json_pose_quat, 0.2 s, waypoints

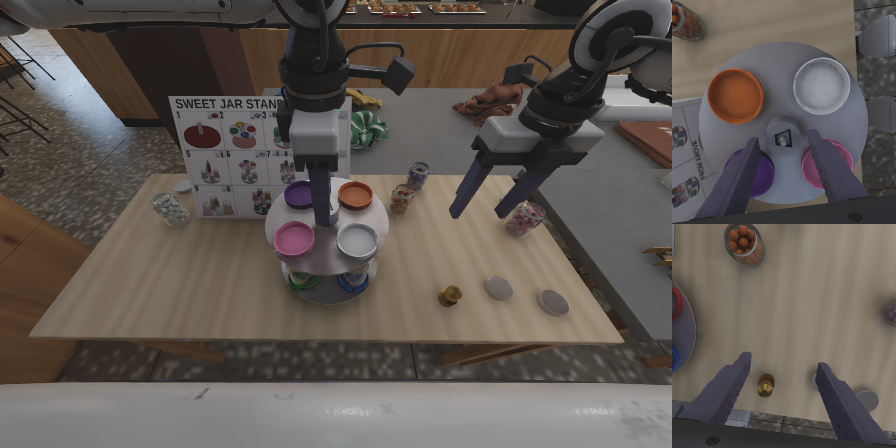R 417 -266 180, -1 0 -100, 1 -100 0, 76. L 402 21 217, 0 0 -100, -100 -1 0, 56. Base. Head 0 53. Camera 144 -1 496, 60 0 -80, 0 -100 0
{"right": {"position": [0.417, -0.266, 0.180], "rotation": [0.000, -1.000, -0.003, 0.004], "gripper": 0.076}, "left": {"position": [0.402, 0.021, 0.217], "rotation": [0.001, -0.709, 0.705, -0.001], "gripper": 0.056}, "base": [0.000, 0.000, 0.000], "head": [0.001, 0.921]}

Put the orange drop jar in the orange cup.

{"right": {"position": [0.517, -0.206, 0.150], "rotation": [0.001, -1.000, -0.005, 0.002]}, "left": {"position": [0.392, 0.101, 0.237], "rotation": [-0.001, -0.840, 0.543, 0.001], "gripper": 0.076}, "base": [-0.001, 0.000, 0.000], "head": [-0.011, 0.915]}
